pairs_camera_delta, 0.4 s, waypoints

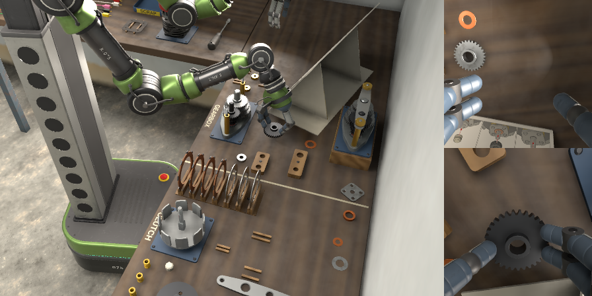R 161 -68 1424, 0 68 73, -76 -48 45, 41, tips 0 -29 144, 12 29 146, -12 29 146. L 210 -469 1671, 1 69 72, 50 -63 60, 67, tips 0 43 145, 12 -42 147, -12 -42 147. Base. Camera 1863, -1 -69 -72

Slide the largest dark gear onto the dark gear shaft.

R: position x=-59 y=-68 z=-36 rotation rx=+0.0 ry=-1.6 rz=-1.0 grip=-15 thumb thumb_x=+0 thumb_y=+30 thumb_z=-11 index index_x=+0 index_y=-26 index_z=-8 middle middle_x=+0 middle_y=-26 middle_z=-8 | L: position x=+0 y=+0 z=+0 rotation rx=+0.0 ry=+0.0 rz=+0.0 grip=+1 thumb thumb_x=+0 thumb_y=+1 thumb_z=+0 index index_x=+0 index_y=+0 index_z=+0 middle middle_x=+0 middle_y=+0 middle_z=+0 | base forward=+0 left=+0 turn_left=+0.0
